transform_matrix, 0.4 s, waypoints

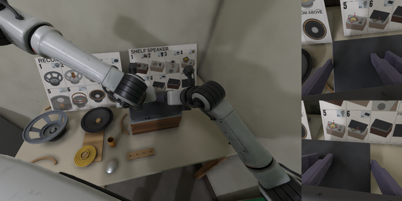R 544 64 146, 56 43 -71, 48 -86 -14, 96. L 474 189 148, 55 21 -80, 48 -87 10, 96. Base. Head 18 46. Camera 145 25 536, 66 22 -72, 31 -95 0
right matrix: 0.672 0.484 0.561 0.544 0.265 -0.864 0.428 0.064 0.692 -0.139 -0.709 0.146; gripper: 0.096
left matrix: 0.678 0.483 0.555 0.474 0.445 -0.870 0.213 0.189 0.585 0.103 -0.804 0.148; gripper: 0.096
base: 0.000 0.000 0.000
head: 0.318 0.801

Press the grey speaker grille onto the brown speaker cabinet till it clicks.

right matrix: 0.672 0.497 0.548 0.541 0.273 -0.855 0.441 0.069 0.688 -0.147 -0.711 0.137; gripper: 0.094
left matrix: 0.682 0.473 0.558 0.475 0.444 -0.874 0.199 0.186 0.581 0.112 -0.806 0.139; gripper: 0.094
head: 0.317 0.801
